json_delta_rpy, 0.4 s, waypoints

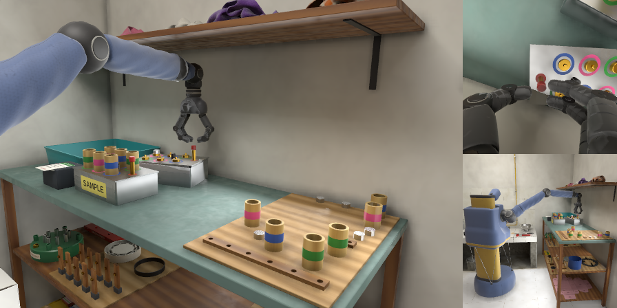R 674 -1041 166, 0 -1 -100, 76 65 0, 25, tips 0 -25 159, 15 23 160, -15 23 160. Base. Camera -521 -526 372, 85 -49 -19, -49 -87 2

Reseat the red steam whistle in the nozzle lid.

{"arm": {"position": {"x": 1.5, "y": -2.3, "z": -28.4}, "rotation": {"roll": 0.5, "pitch": 0.2, "yaw": 0.0}, "thumb": {"thumb_x": 0.0, "thumb_y": 0.5, "thumb_z": 0.0}, "index": {"index_x": 0.0, "index_y": -0.5, "index_z": 0.0}, "middle": {"middle_x": 0.0, "middle_y": 0.5, "middle_z": 0.5}}}
